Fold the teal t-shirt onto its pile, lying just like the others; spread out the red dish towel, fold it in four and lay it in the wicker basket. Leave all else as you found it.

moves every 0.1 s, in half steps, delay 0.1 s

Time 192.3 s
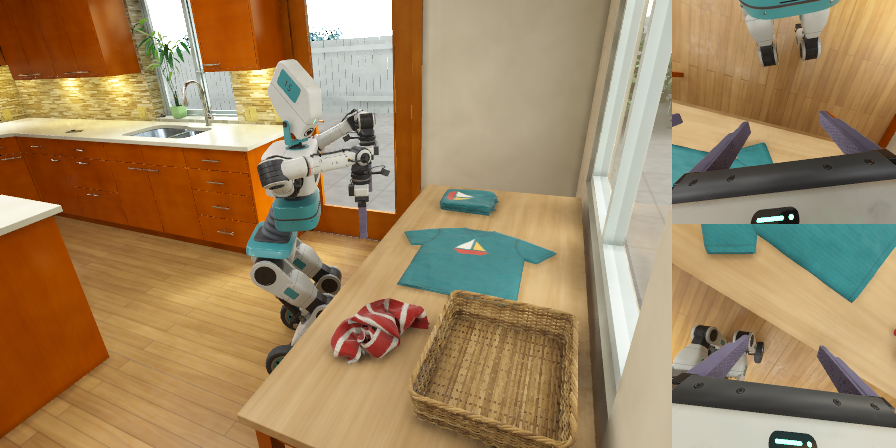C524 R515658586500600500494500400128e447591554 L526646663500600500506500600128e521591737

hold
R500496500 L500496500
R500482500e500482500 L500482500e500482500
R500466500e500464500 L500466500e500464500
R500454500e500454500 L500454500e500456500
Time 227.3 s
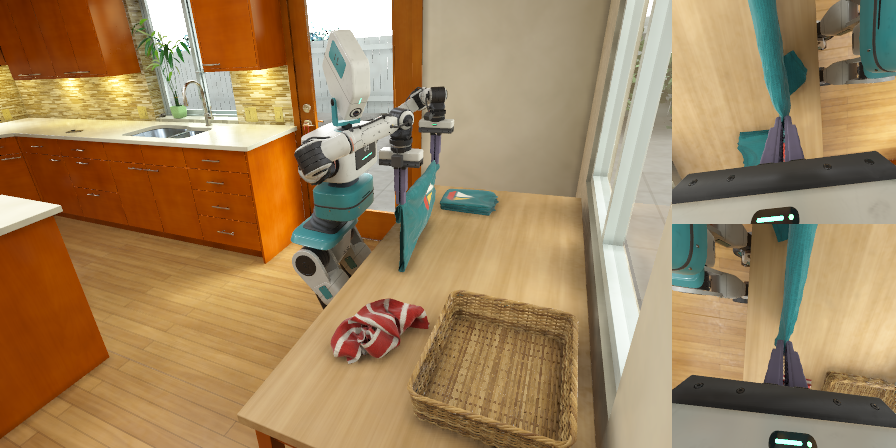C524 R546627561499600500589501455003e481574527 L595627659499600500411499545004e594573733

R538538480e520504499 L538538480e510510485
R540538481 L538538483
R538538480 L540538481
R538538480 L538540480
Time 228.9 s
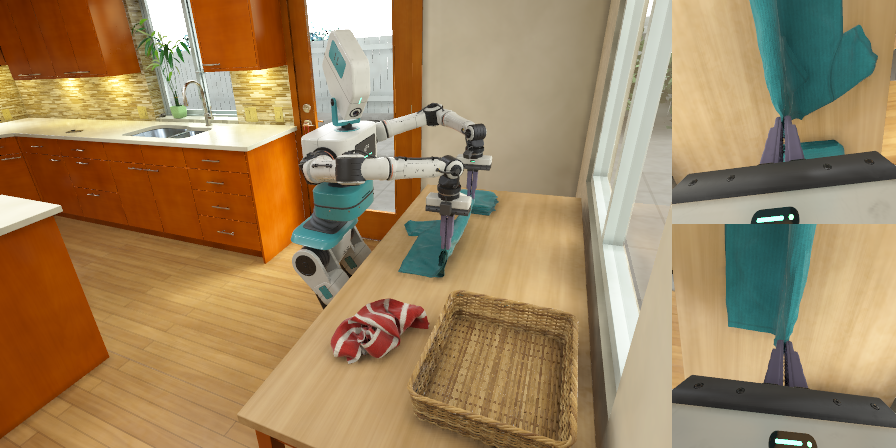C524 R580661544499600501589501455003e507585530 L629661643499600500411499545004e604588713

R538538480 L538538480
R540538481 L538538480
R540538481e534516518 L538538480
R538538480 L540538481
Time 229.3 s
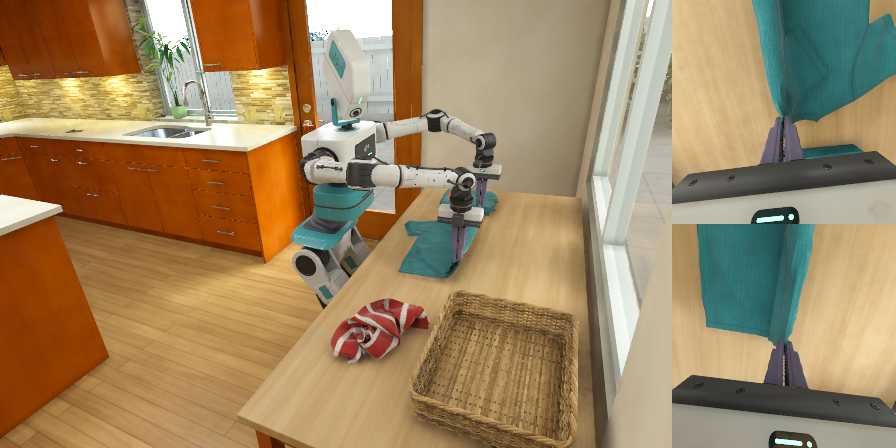C524 R588670540499600501589501455003e515590533 L637670639499600500411499545004e605593705

R538538480 L540538481
R538538480 L538538480
R540536481 L538536480
R536534483 L535534480
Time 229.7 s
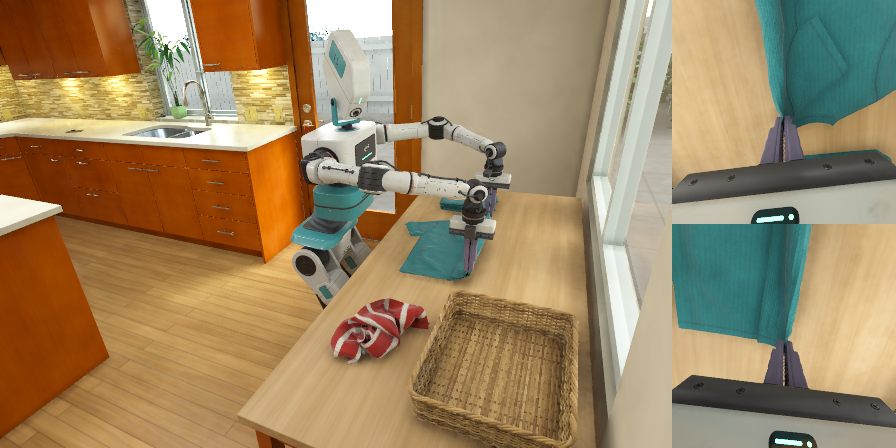C524 R596678536499600501589501455003e523596538 L646678634499600500411499545004e605599696

R530530484 L530530484
R522522489 L522522489
R514514493 L517514492
R508506496
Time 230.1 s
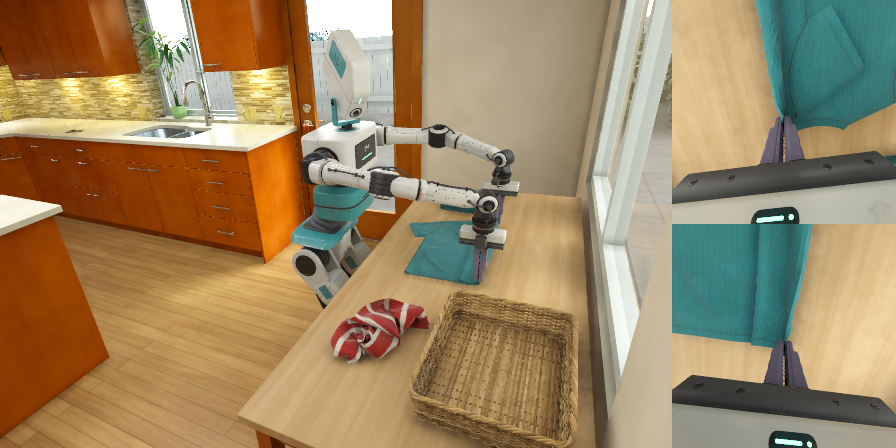C524 R603685532499600501589501455003e531602544 L652685631499600500411499545004e603605686

L504502498
hold
L500500500
hold
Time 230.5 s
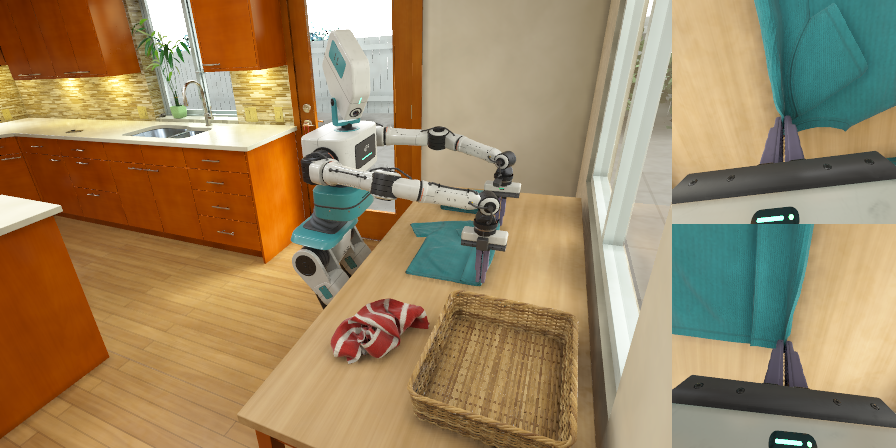C524 R604686532500600500589500455003e532603545 L653686630500600500411500545004e602606684

hold
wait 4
R507500497498500499510 L504500498500498500510
R511500495498500499523 L508500496500498500523
R511502495 L509502494
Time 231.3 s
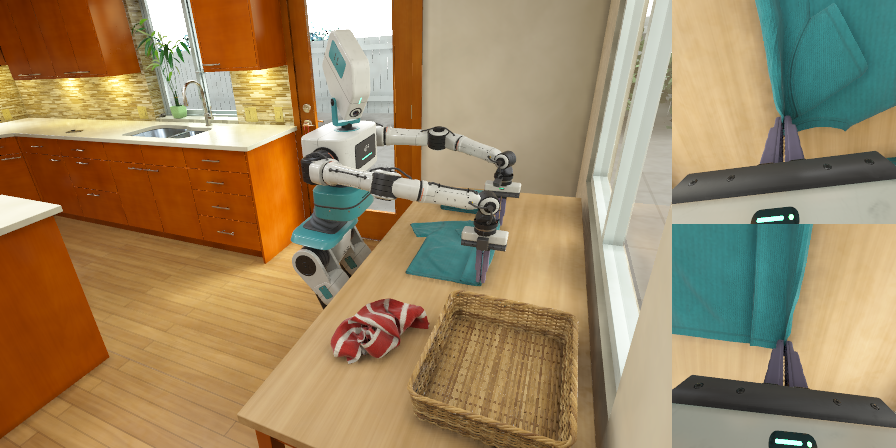C524 R604686532500600500589500455003e532603545 L654685630500600500410500544004e602606684

R511502495500500500536 L511502495500500500536
R511500495 L511500495
R511500495 L511500495
hold
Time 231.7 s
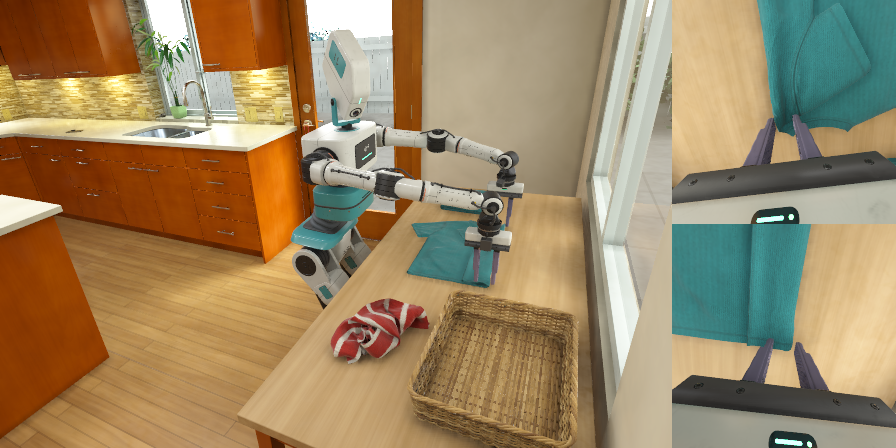C524 R607686530500600500589500455039e535605548 L656686629499600500410500544041e600608678

hold
hold
R501498498 L503498499
R502490497 L504488498
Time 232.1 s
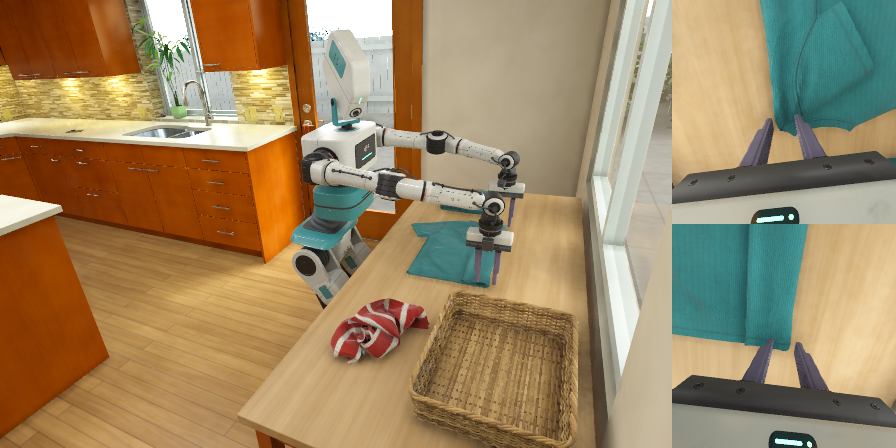C524 R608686530500600500589500455039e536606550 L657686629500600500410500544040e599608676

R502478497500500500504 L504478498498502499504
R502464497 L503466499499502497500
R499458497 L503458502
R493454500 L495454504
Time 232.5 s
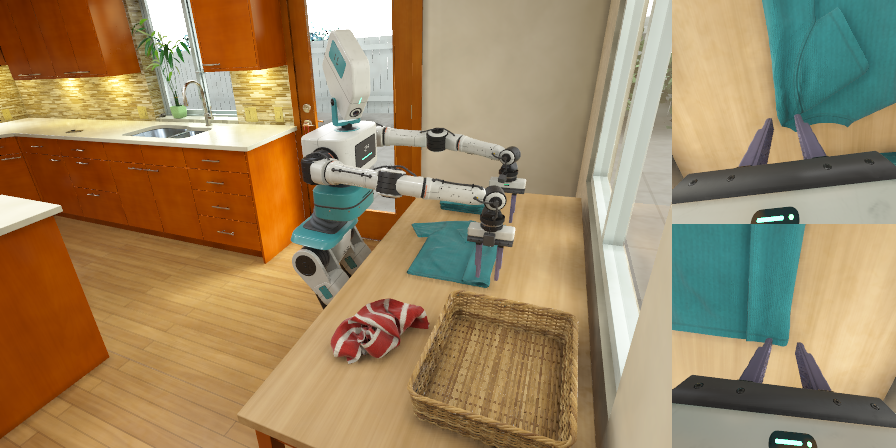C524 R608680530500600500589500455043e536604550 L658680629501600500411501545040e600606677

R483454508e473462472 L484454506
R468456515e458456459 L468456515
R455460523e445456453 L454460522
R446468526e439462454 L444468525
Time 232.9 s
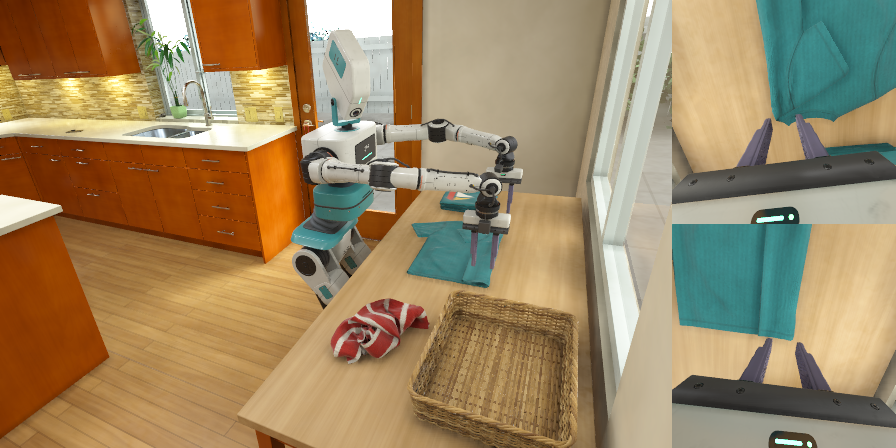C524 R603670532500600499589499455043e530596544 L653670631501600500411501545044e603599686

R446478526e444470462 L443476524
R455486523e456482472 L453486519
R468492519e471488483 L465492512
R483498510e486494493 L481498507
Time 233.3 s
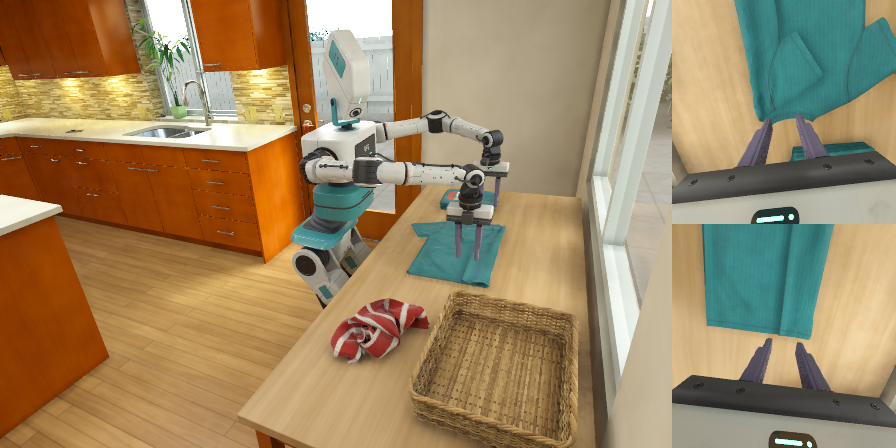C524 R593666537501600499589499455043e518589535 L642666635502600500411502545044e605592700

R493500503502498501500 L493500503
hold
R502500501
R499500502 L497500501
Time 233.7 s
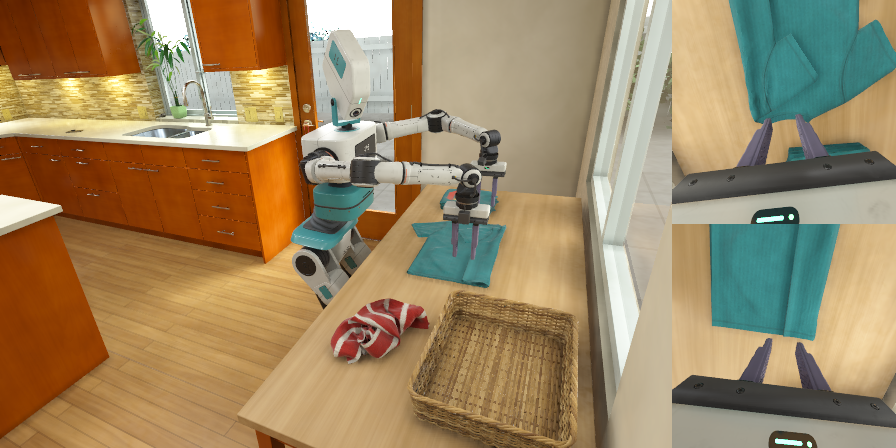C524 R591666537500600500590500456043e516588534 L640666636501600500411501545044e605592703

R492500504 L484500502500498500500
R483500508500500500497 L467500502500494500497
R471500514 L445500506500488500500e499482523
R462502520500502500495 L427502508499484502500
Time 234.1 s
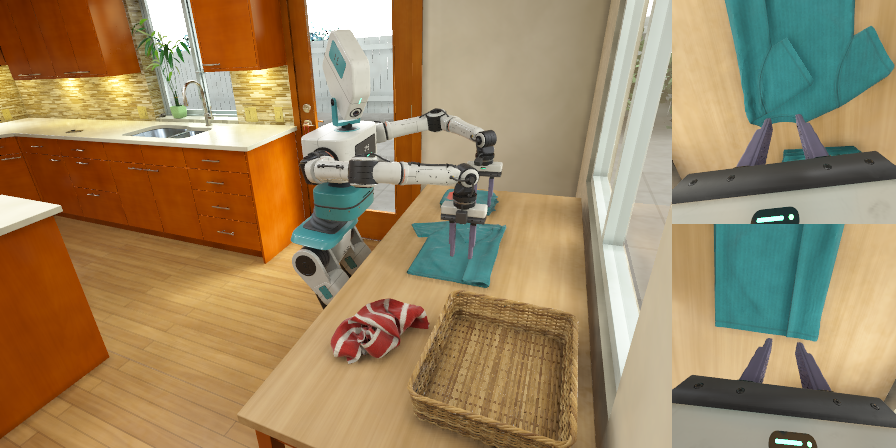C524 R589666539500600500590500456043e515588533 L635666636501600500409501542044e605591704

R454504525 L414504509501482503496
R449506526 L407506509501480503496
R448508527e458494484 L406508511502478501500
R450508527502500501496e463494487 L409510513502478501497
